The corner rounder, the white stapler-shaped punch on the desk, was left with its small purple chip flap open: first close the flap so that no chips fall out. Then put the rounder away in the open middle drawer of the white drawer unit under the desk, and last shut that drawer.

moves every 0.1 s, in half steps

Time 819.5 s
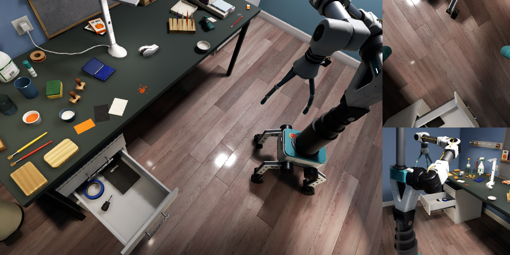C558 R611666394500600500480500402175t500404700i583548700m417548700e645607478

R501498499
R496508524501490501500t500506500i495497500m505497500
R485522564501476504500t500512500i490494500m510494500
R475536604502464507500t500512500i490494500m510494500
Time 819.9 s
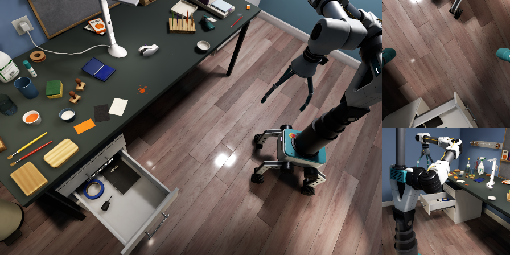C558 R610668397499600500484500401167t500410700i578545700m422545700e644608481

R468542628500456508500t500511500i491495500m509495500e496538627
R466546635500452508500t500511500i490495500m510495500e500540632
R468546636502450510500t500511500i490495500m510495500
R468546636502450510500t500511500i491495500m509495500
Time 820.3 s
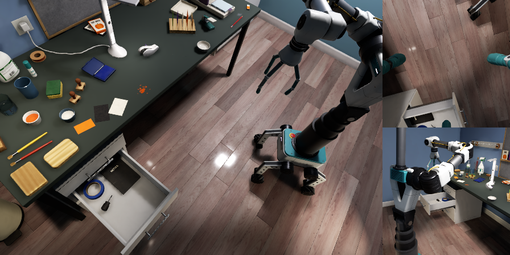C558 R604675419494600499512500401134t500427700i563537700m437537700e644614501

R466546638503450508500t500511500i491494500m509494500
R466546638503450508500t500511500i491494500m509494500
R465546636503450508500t500511500i490494500m509494500e534550614
R465548636502450510500t500511500i490494500m510494500e543548614
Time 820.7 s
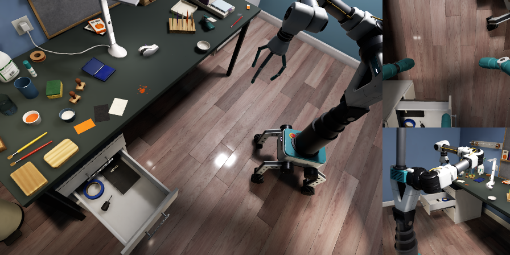C558 R599682438490600498534501406110t500440700i553531700m446531700e648622520

R465548636502450510500t500511500i490494500m510494500
R465548636502450510500t500505500m507496500
R465548636503450511500t500521497i475486496m525486496
R465546636503450511500t500501500i498499500m502499500
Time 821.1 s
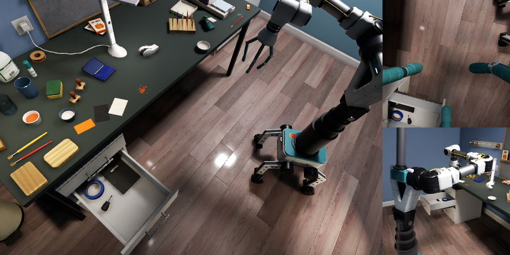C558 R592690462485599495561505421066t500459698i533519698m467519698e655630537

R466546638504450510500
R466546638503450508500e563544578
R465546636503450508500e566538573
R472536612503460508500
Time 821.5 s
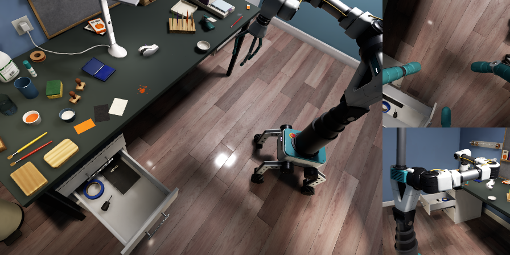C558 R586698483483598491579508439085t500451700i542524700m458524700e665637549

R484522571502474507500
R493510533
hold
hold
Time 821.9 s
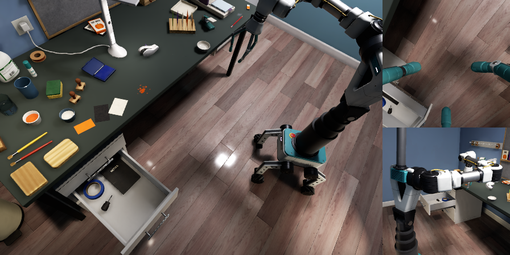C558 R584700490481598490583510446086t500451700i542524700m458524700e669639554

hold
hold
hold
hold
R503494494
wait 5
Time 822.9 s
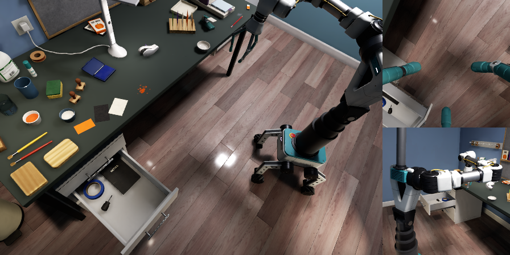C558 R585700489481598490583511446086t500451700i542524700m458524700e669639554

B504501499
B511504496
B519507493
B527511490
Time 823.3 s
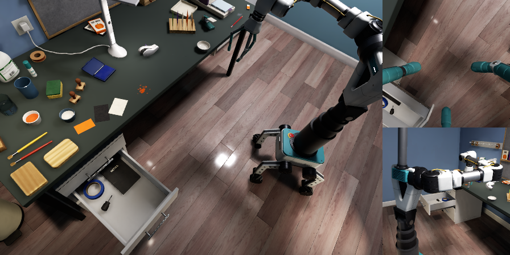C558 R582699490481598490583511445086t500451700i542524700m458524700e666639554

B535513488
B542516486
B548517484
B554519481
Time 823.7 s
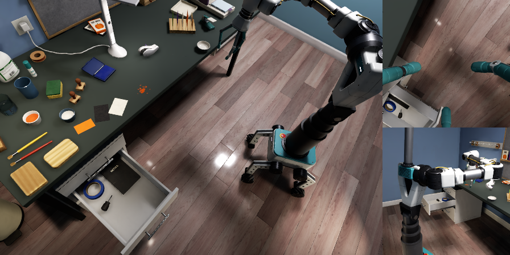C558 R566700493481598491581511442086t500451700i542524700m458524700e653639553

B559520479
B562522478
B565523478
B568524477
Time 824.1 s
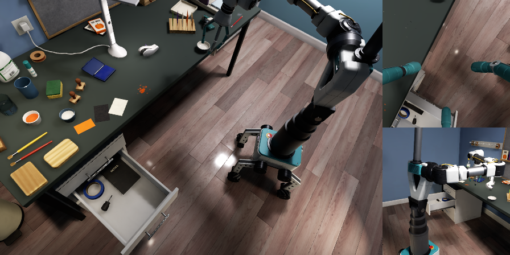C558 R543700501480598493577511437086t500451700i542524700m458524700e634639555

B570525476
B569525476
B568524476
B567523477
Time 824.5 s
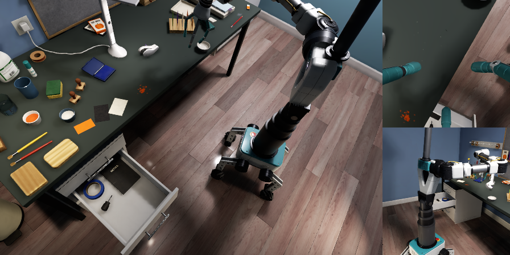C558 R518700510480598494572511432086t500451700i542524700m458524700e613639558

B565523478
B560522479
B556520480
B551518482
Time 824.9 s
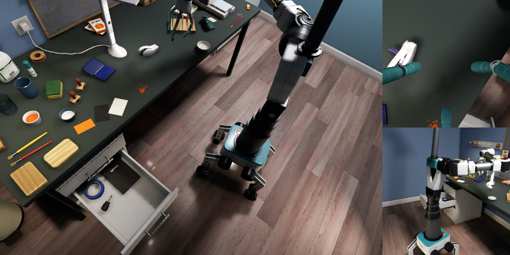C558 R497700520480598495568511427086t500451700i542524700m458524700e594639562

B545516485
B537514487
B530511489
B523508492
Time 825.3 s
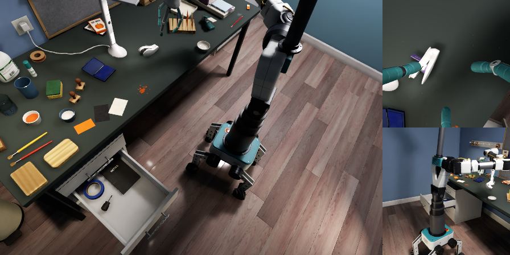C558 R483700527479598496565511425086t500451700i542524700m458524700e583639565

B515505495
B507503498
hold
hold
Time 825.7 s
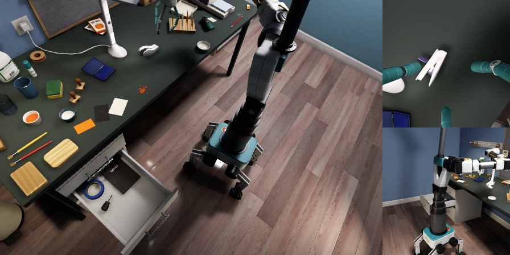C558 R480699529479598496564511424086t500451700i542524700m458524700e580639566

hold
hold
R483528495499500499500
R467558493496498496500
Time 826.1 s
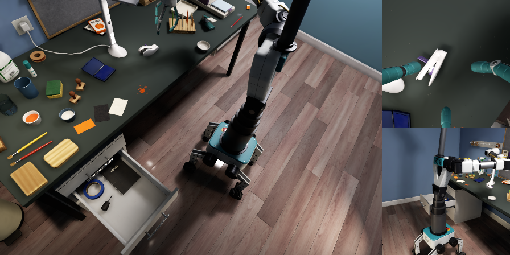C558 R480700529479598496564511424086t500451700i542524700m458524700e579640566

R452586492493498493500
R446598492493498493500
R445598494491498494500
R448594494493498496500e452546472
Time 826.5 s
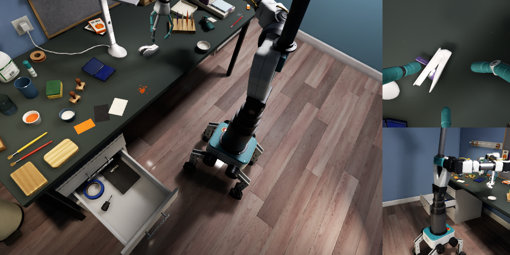C558 R472714528483598492565505424086t500451700i542524700m458524700e572647563

R460570495e463532478
hold
hold
hold
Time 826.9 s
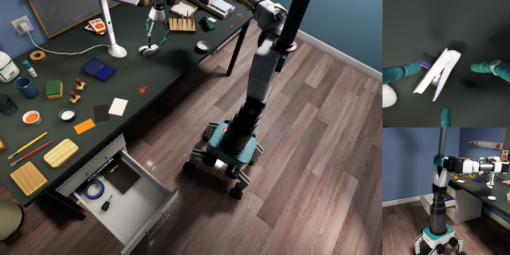C558 R467723528485598490566502425086t500451700i542524700m458524700e567650560

R500500497500500500500
hold
hold
R501522496
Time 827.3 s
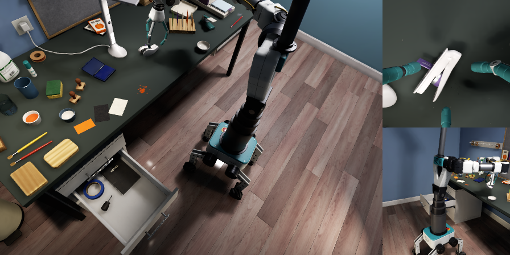C558 R467723528485598489566502425086t500451700i542524700m458524700e567650560

R501546496
R503564497
R501564499
R501552499
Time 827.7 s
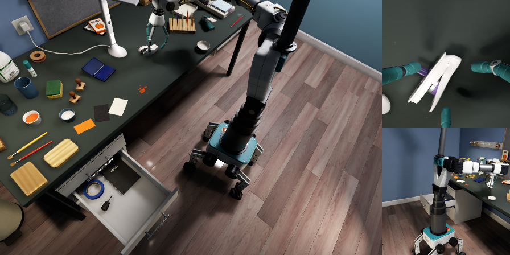C558 R467730527485598489566502425086t500451700i542524700m458524700e567654560

R501540496
R493524493
R484514490t500502500i499499500m501499500
R476506488t500505499i494497499m506497499
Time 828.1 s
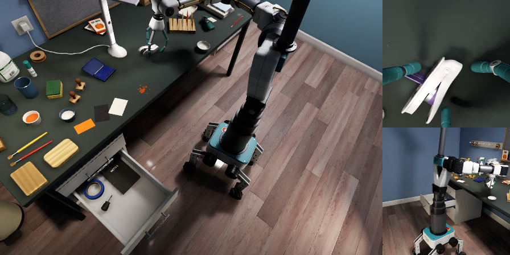C558 R466737527485598489566502425085t500451700i542524700m458524700e566657559

R474502486t500502500i498499500m502499500
R474498483t500502500i498499500m502499500
R480498483t500507499i493496499m507496499
R483498483t500511498i487493498m513493498
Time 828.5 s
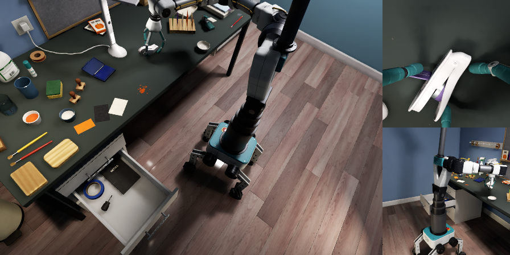C558 R462737525485598489566502425078t500454700i539523699m461523700e562658556

R487498485t500511499i487493498m513492498
R490498487t500511499i489494498m512493498
R494498489t500508500i493496500
Ri497498500m505496500
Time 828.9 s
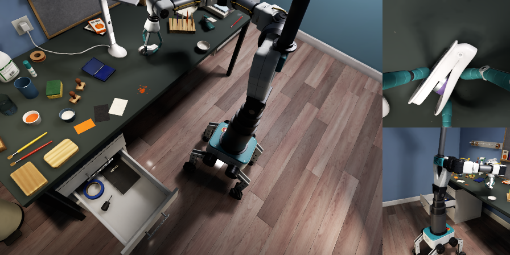C558 R460737523485598489566502425050t500466698i525515697m474517698e560658555

Rt500504500i499499501m502496501
Rt500503500i501499501m500497501
Rt500501500m500498500
R503498497t500501500i499500500m501500499
Rt500503500i497498500m504497500e500496500
R503498500t500508499i491495498m509493498
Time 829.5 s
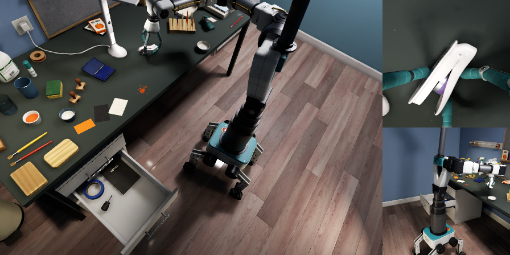C558 R460737523485598489566502425051t500466699i525515699m473517699e560658554

Rt500510498i489493497m511491498
Ri491494498
Rt500507499i495495499m507494499
Rt500508499m507493498
Rt500510498i493493498m509492497
Rt500511498m510491497
hold
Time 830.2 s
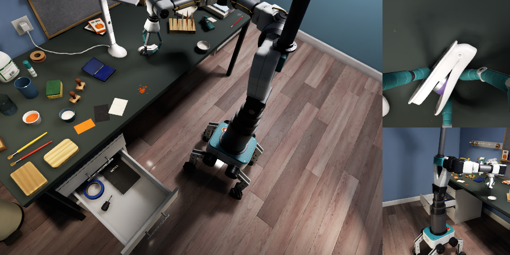C558 R460737523485598489566502425047t500467699i522514699m475516699e560657555

Rt500510498
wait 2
R510474501i493492497m509491497
R518448507
R528428511
R540422516500502500500i493493498m508490498
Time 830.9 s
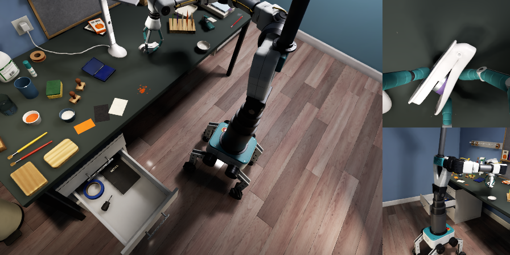C558 R462732524485598489566502425047t500466699i522513698m475516699e562655556

R563430525500514500500
R588442536500528500500e583472553
R612456542500542500500e608476561
R628466549500548500500
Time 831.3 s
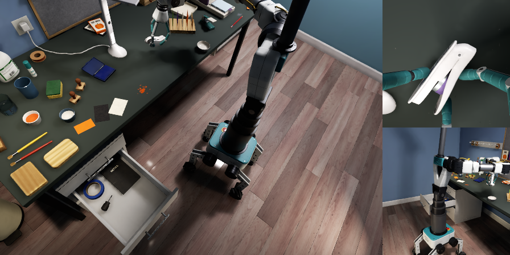C558 R473723529483598491557503418047t500466699i522513699m475515699e574650564

R635474551499550499500
R636476552499552499500
R636476552500552500500
R636476552500552500500
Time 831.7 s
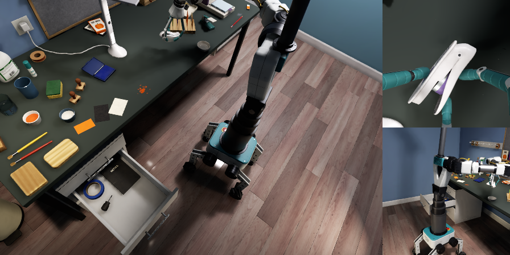C558 R491720537481598495536502407047t500466699i522513699m475515699e594649572

R638478550501552499500
R631478549500550497500e633490515
R595484534500536497500i494492498m507490497e593490507
R555490518
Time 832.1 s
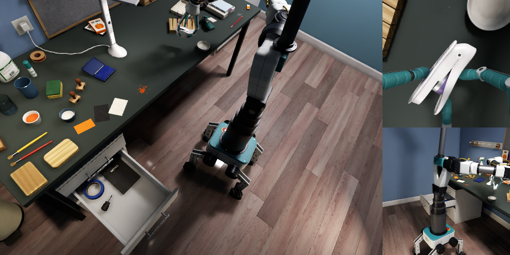C558 R514716546480598501507502400047t500466699i522513699m475515699e615648575

R523496505
hold
hold
hold
hold
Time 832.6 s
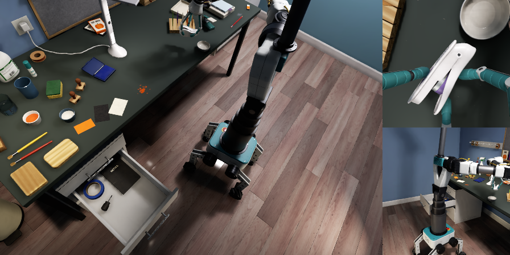C558 R517716547481598501503502400047t500466699i522513699m475515699e617647575

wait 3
Ri495493498m507490498
hold
hold
B500501502
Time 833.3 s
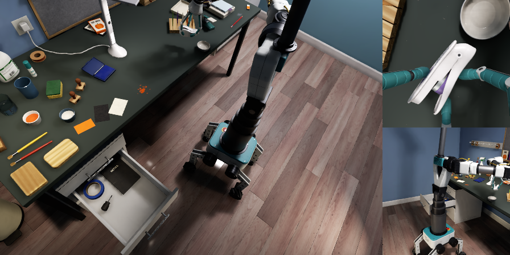C558 R516716547481598501503502400047t500466699i522513699m475515699e617647575

B500505510
R500496497 B499511520
B499518532
B498525542
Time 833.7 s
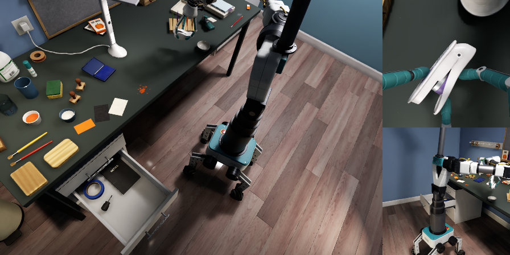C558 R507716537481598500510502401047t500466699i522513699m475515699e607647572

B497530551
B496534560
Ri496492499m507490498 B496537567
B496540573
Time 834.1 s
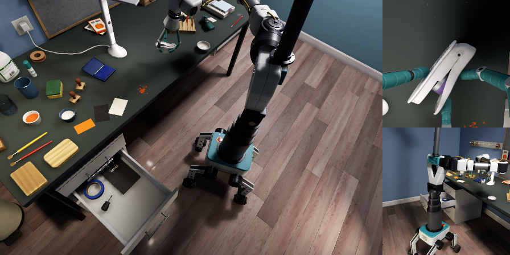C558 R483716502482598497528502404047t500465699i523513699m475515699e577647556

B495543578
B495545581
B494546583
B494546583
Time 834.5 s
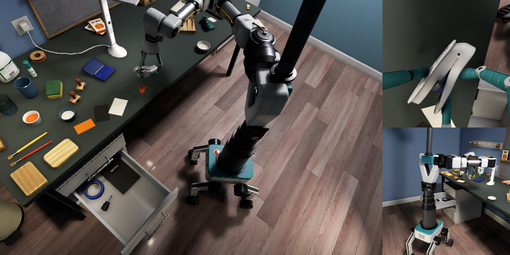C558 R463716452483598493550502413047t500465699i523512699m475515699e542647528

B494545581
B495543578
B495541573
B496538567
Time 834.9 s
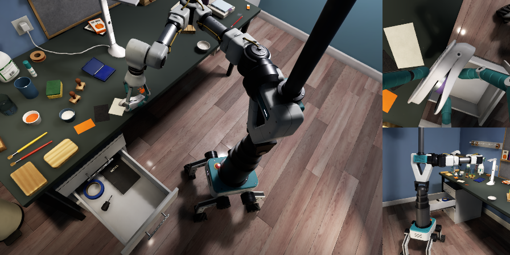C558 R455716403485598489568502426047t500465699i523512699m475515699e516647493

B497533560
B497528552
R500498503499502501500 B497523542
R501496504 B498518532
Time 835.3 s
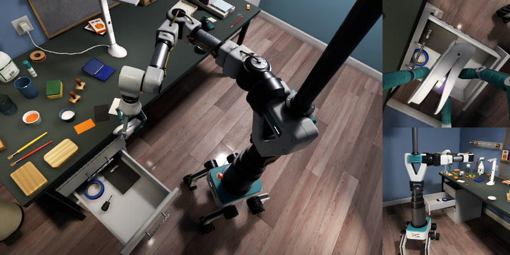C558 R456716370487598487577502436047t500465699i523512699m475515699e502647467

B500512521
B500506510
hold
hold
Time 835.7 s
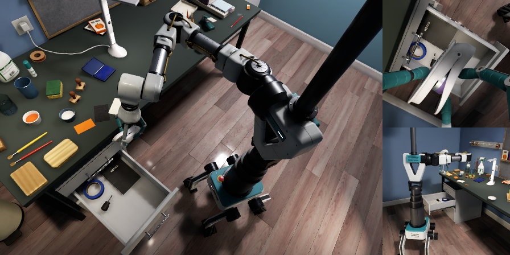C558 R456716365487598486579502438047t500465699i523512699m475515699e500648460

hold
hold
hold
hold
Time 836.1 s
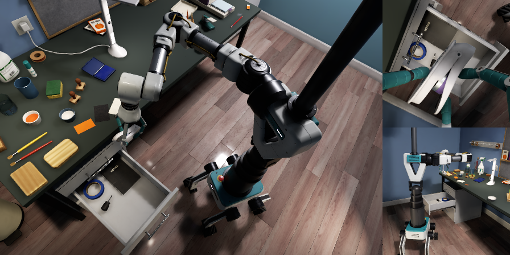C558 R456716365487598486579502438047t500465699i523512699m475515699e500647460

hold
hold
R510536481
R518576464
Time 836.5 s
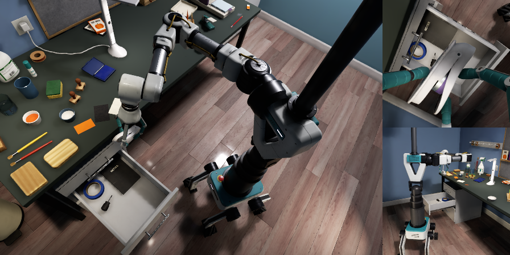C558 R456717364486598486579502438047t500465699i523512699m475515699e499648459

R525612449
R528624443
R528628443e474554455
R529630442
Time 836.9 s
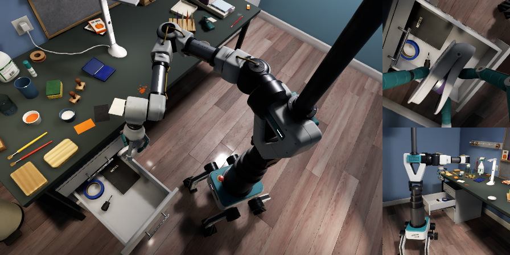C558 R460735356487598487579502438047t500465699i523512699m475515699e495655453

R529630442
R529630442
R529630442
R528630443
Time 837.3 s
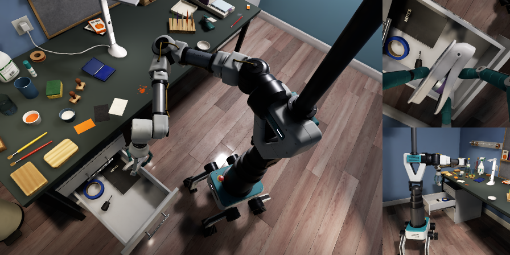C558 R464758346487598487579502438047t500465699i523512699m475515699e492665445

R527630440e488572438
R528630443e491572435
R528630443e495572431
R528630443
